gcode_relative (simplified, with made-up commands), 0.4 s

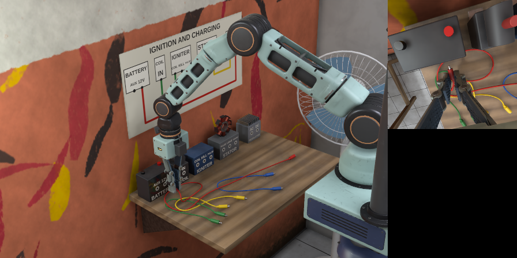R 586 142 53, -1 0 -100, 1 -100 0, 10. Base. Camera -481 1093 986, 63 -62 -46, -72 -70 -5

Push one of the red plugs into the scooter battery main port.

G91 G1 X25.8 Y-0.8 Z-0.3 A0.0 B0.0 C0.0 S0.0
